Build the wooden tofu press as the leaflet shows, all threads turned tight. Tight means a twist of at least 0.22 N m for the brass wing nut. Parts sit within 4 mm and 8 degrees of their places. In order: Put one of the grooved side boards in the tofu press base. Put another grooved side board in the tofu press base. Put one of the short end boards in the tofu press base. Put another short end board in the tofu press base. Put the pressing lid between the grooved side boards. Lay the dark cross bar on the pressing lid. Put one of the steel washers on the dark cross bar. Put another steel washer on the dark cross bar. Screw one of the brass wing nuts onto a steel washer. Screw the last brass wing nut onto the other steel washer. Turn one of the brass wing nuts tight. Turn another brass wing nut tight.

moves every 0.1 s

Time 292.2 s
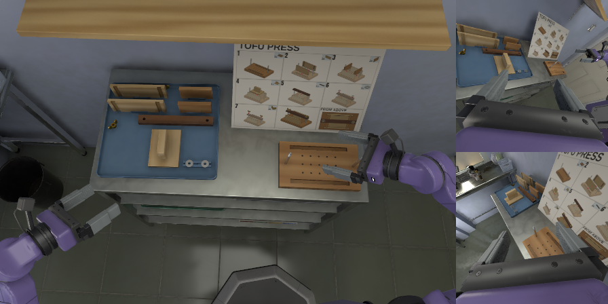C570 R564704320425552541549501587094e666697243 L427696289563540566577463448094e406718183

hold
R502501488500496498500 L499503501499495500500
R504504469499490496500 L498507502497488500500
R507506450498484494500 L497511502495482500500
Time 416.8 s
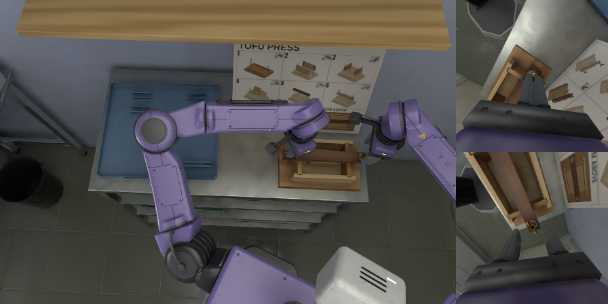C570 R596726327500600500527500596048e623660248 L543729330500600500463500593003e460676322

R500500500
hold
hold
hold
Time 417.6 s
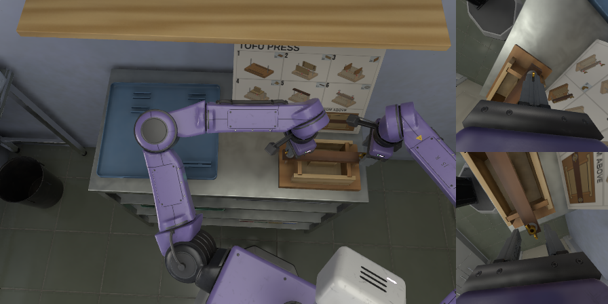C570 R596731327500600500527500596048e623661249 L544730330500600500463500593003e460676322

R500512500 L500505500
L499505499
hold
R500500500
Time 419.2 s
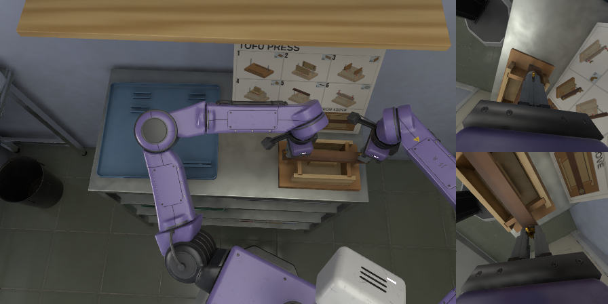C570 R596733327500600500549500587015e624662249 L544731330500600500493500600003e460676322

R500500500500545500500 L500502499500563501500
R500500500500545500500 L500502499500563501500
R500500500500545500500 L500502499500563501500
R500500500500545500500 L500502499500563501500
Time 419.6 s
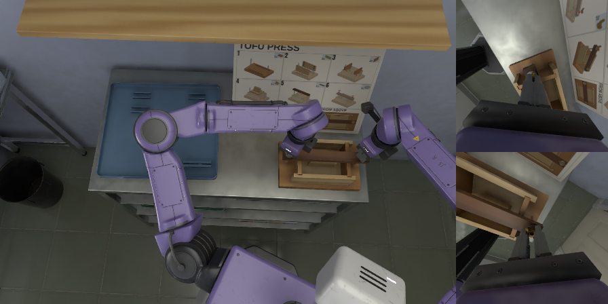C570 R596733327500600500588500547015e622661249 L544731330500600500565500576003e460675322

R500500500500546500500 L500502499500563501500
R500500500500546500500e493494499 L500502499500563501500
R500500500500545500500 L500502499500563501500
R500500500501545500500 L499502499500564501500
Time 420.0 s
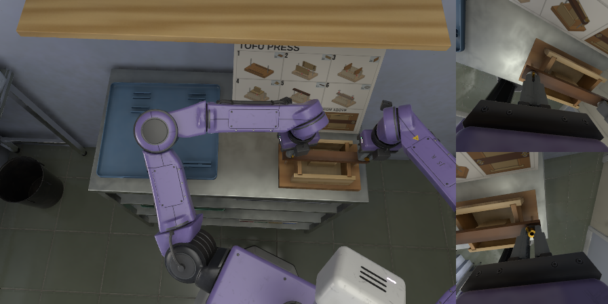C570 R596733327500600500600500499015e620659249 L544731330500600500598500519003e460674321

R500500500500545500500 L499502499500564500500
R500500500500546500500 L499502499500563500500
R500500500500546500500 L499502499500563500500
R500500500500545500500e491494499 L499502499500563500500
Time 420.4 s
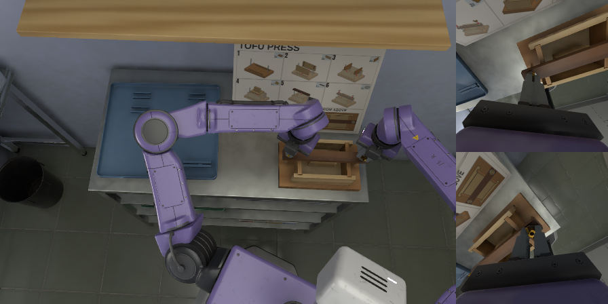C570 R596733327500600500584500445015e618658249 L544732330500600500583500444003e460673321

R500500500500545500500 L499502499500563500500
R500500500500545500500 L499502499500563500500
R500500500500546500500 L499502499500563500500
R500500500500545500500 L499502499500563500500
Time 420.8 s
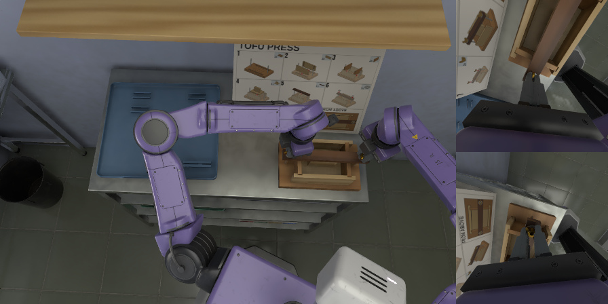C570 R596734327500600500535500406015e615656248 L544732330500600500510500400003e460672320

R500500500500545500500 L499502499500563500500
R500500500500545500500e488494499 L499502500500563500500
R500500500500546500500 L499502500500564501500
R500500500500546499500 L499502500500563501500
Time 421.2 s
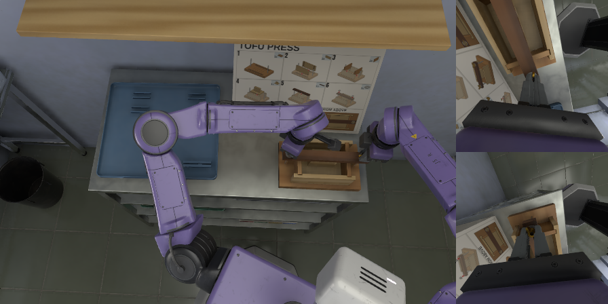C570 R596734327500600500479500402015e611654248 L544732330500600500437500422003e460671320

R500500500500545500500 L499502500500563501500
R500501500500545500500 L499502500500563501500
R500501500500545500500 L499502500500563501500
R500501500500545500500 L499502500500563501500
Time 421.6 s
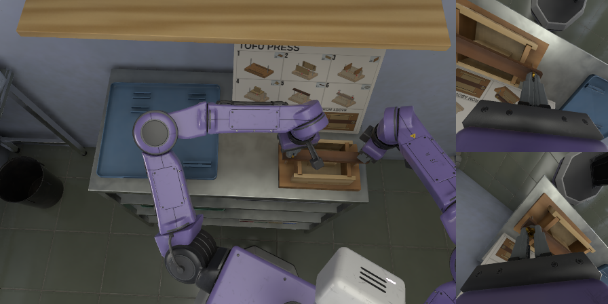C570 R596734327500600500430500429015e608652248 L544732330500600500401500489003e460671319

R500501500500545500500e484494500 L499502500500563501500
R500501500500546500500 L499502500500564500500
R500501500500543500500 L499502500500560500500
R500501500500530500500 L499502500500542500500
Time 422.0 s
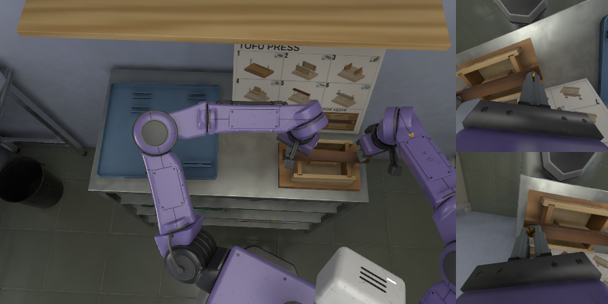C570 R596734327500600500403500476015e602650248 L544732330500600500420500560003e460670319

R500501500500514500539 L500502500500521500540
L500502500500506500540
L500501500500501500539
hold
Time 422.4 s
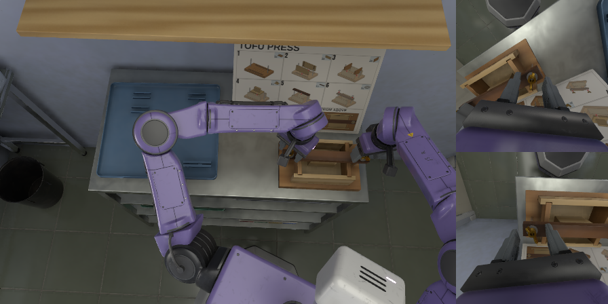C570 R596734327500600500401500483054e601650248 L544732330500600500427500568054e460670319

R500499500500500500500
hold
R500500500500496500500 L500500500501496500500
R500500500500477500500 L500500500500478500500
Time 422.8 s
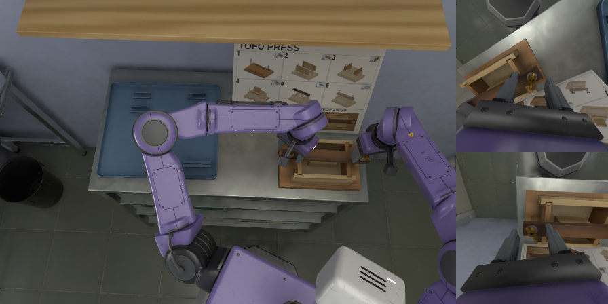C570 R596734327500600500402500480054e601650248 L544732330500600500424500565054e460670319

R500500500500455500500 L500500500500457500500
R500500500500439500500 L500500500500442500500
R500500500500434500500 L500500500500437500500
R500500500500434500500e516506501 L500500500500436500500e500504502
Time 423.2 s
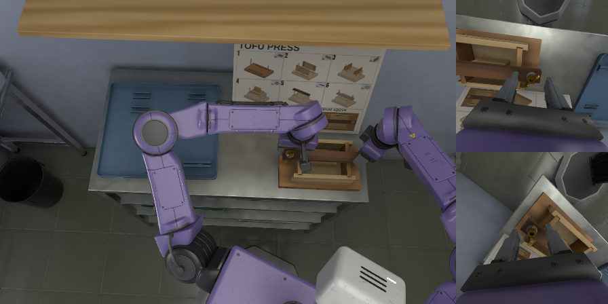C570 R596734327500600500440500420054e608652248 L544732330500600500400500502054e460670319

R500500500500434500500 L500500500500436500500
R500500500500434500500 L500500500500436500500
R500500500500433500500 L500500500500437500500
R501500500500433500500 L500500499500437500500
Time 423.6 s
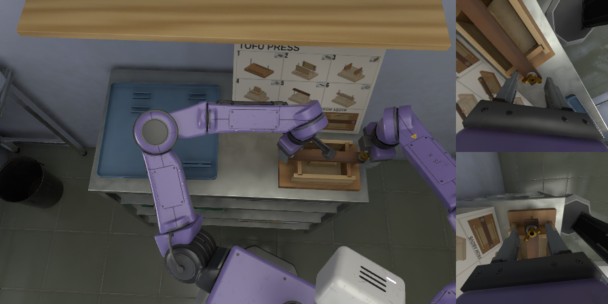C570 R596734327500600500519500402054e613655248 L544732330500600500429500430054e460671320

R500500500500433500500e511507500 L500500499500436500500
R500500500500434500500 L500500500500436500500
R499500500500434500500 L500500500500436500500
R500500500500434500500 L500499500501436500500
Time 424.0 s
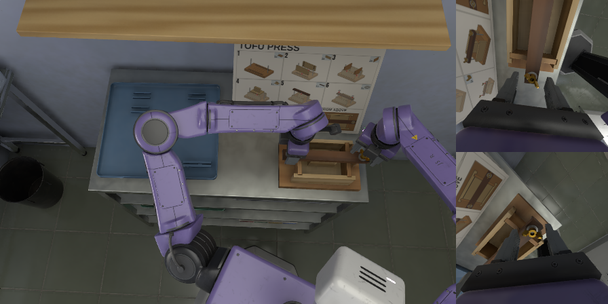C570 R596734327500600500585500448054e618658249 L543732330500600500501500400054e461672320

R501500500500433500500 L500499500501436500500
R501500500500433500500e508505500 L500500500500436500500
R500500500500433500500 L500500500500436499500
R499500500500434500500 L500500500500436500500
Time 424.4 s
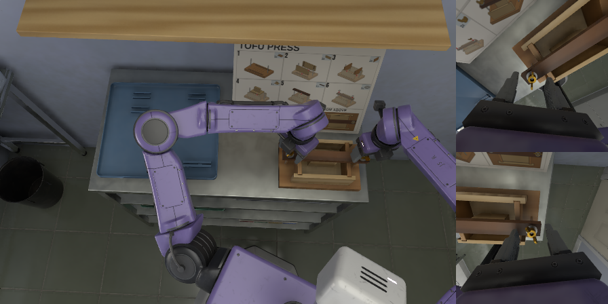C570 R596734327500600500596500529054e621660249 L544732330500600500572500431054e460672321

R499500500500434500500 L500500500500437500500
R500500499500434500500 L500500499500437500500
R501500500500433500500 L500500499500436500500e499506502
R500500500500433500500e504504500 L500500500500436500500
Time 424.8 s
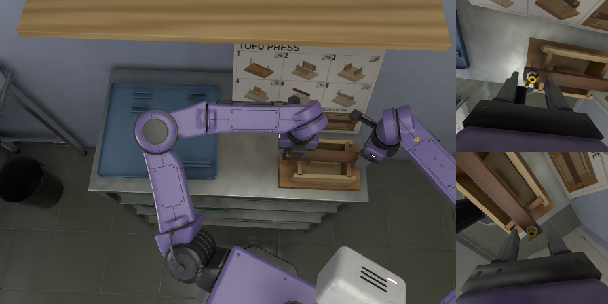C570 R596734327500600500544500590054e624662249 L544732329500600500600500503054e460673321

R500500500499433500500 L500500500500436500500
R500500500499433500500 L500499500500436500500
R500500500500434500500 L500500500500436500500
R500500500500434501500 L500500500500436500500
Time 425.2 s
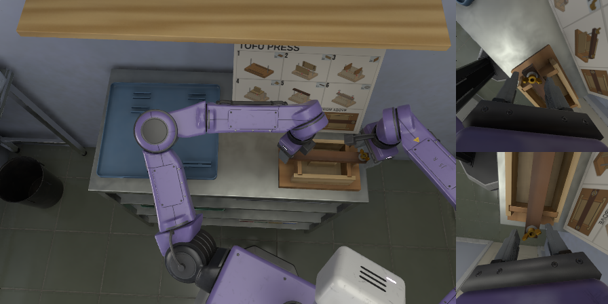C570 R596734327500600500463500593054e625664250 L544732330500600500567500574054e460675322

R500500499500434500500 L500500500500436500500
R500500500500433500500 L500499499500436500500
R500500500500437500500e500501500 L500500500500440500500
R500500500499456500500 L500500500500459500500
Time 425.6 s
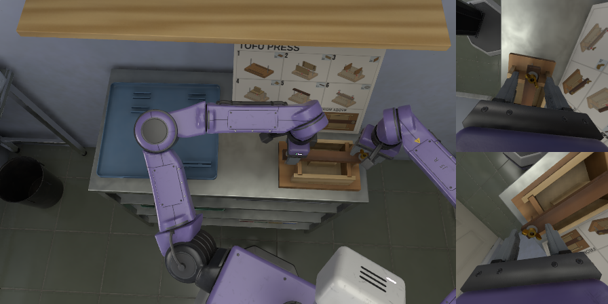C570 R596734327500600500407500538054e627666250 L544732330500600500497500600054e460676322

L500500500500480500500
R500499500500494500500
hold
hold
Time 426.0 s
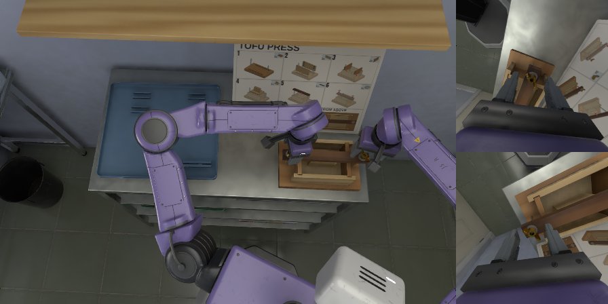C570 R596734327500600500404500527054e626666250 L544732330500600500487500599054e460676322

hold
L500504500
L500507500
hold
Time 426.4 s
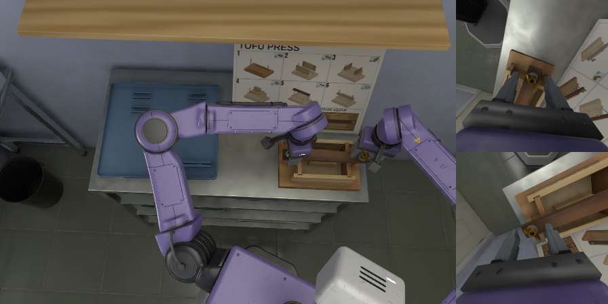C570 R596734327500600500404500528054e626666250 L544733330500600500488500599054e460677322

hold
hold
R500500499500500500460 L500500500500500500460
R500500499500500500460 L500500500500500500460
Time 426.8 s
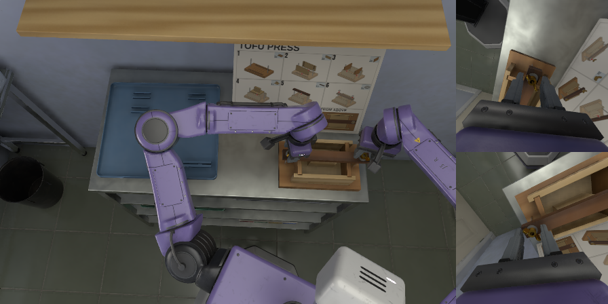C570 R596734327500600500404500528036e626666250 L544734330500600500488500599036e460677322

R500500500500500500464 L500500500500500500464
hold
R500500500500504500500 L500500500500503500500
R500500500500523500500 L500500500500522500500
